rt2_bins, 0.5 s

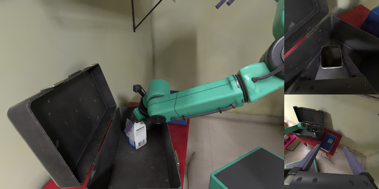R 408 1 964, 30 67 -68, 92 -39 2, 80. L 366 488 510, 59 15 -79, 25 -97 0, 61. Camera -120 664 847, 85 -39 -36, -43 -90 -5

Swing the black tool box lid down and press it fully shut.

0 128 128 131 128 128 128 0 128 128 132 128 128 128 1
